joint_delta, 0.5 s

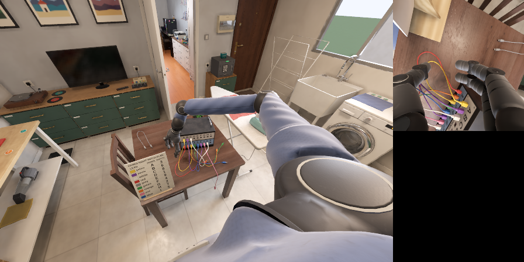R joints 67 50 -85 101 -61 -16 128, 774 -241 956, 20 24 -95, 97 7 22, 55, tips 0 -75 177, 15 3 167, -15 3 166. Torso joints 918. Base. Camera 127 -53 1738, 61 -39 -69, -54 -84 0

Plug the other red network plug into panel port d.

R500493497493493497502485t500491499i500475479m500475479 B500500500
